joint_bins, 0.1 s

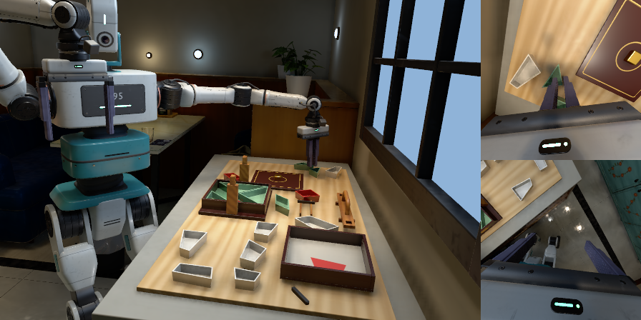R joints 156 29 -136 100 -38 83 -136, 401 -183 323, 0 0 -100, 0 -100 0, 128. L joints 72 85 -77 42 -90 83 -58, 307 785 68, 2 7 -100, -26 -96 -7, 15. Torso joints 351. Base. Camera 1326 -443 519, -75 61 -27, 62 78 4

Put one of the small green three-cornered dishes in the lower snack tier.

128 128 128 128 128 128 128 255 128 127 128 127 128 128 127 30 128 128 128 128
